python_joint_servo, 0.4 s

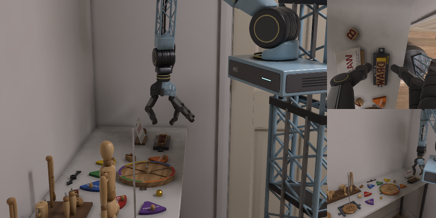R joints 57 49 -8 120 31 12 112, 297 -479 94, 1 -1 -100, -91 41 -1, 51, tips 0 -38 176, 30 125 157, 0 36 178, -30 125 157. Torso joints 701. Camera 947 1395 647, -32 -92 -25, -94 33 -1
arm.servo_j([0.997, 0.860, -0.133, 2.103, 0.535, 0.202, 1.952])
arm.gripper.move(0.051)
arm.move_thumb(0.000, -0.038, 0.176)
arm.move_index(0.030, 0.125, 0.157)
arm.move_middle(0.000, 0.036, 0.178)
arm.move_ring(-0.030, 0.125, 0.157)
torso.move(0.701)

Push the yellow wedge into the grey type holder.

arm.servo_j([0.947, 0.784, -0.193, 2.124, 0.526, 0.273, 1.967])
